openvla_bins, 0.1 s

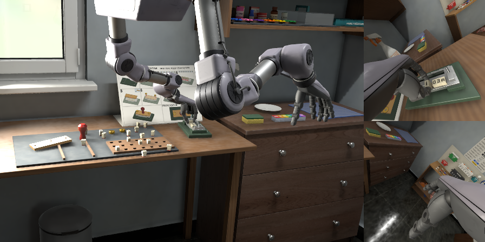R 380 -6 1272, -6 96 29, 78 -14 61, 96, tips 15 -12 123, 26 105 124, 5 106 125, -16 106 122, -40 102 103. L 40 -4 1942, 14 93 34, -85 29 -45, 5, tips 15 -32 124, 22 -60 125, 5 -45 63, -12 -43 56, -28 -40 51. Base. Camera 1413, 6 -96 -29

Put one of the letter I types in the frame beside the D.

128 128 128 128 128 128 255 128 128 128 128 128 128 128 128 128 128 128 128 128 128 128 129 129 129 124 124 140 0 128 128 128 128 128 128 128 128 128 128 128 128 128 128 128 128 128 128
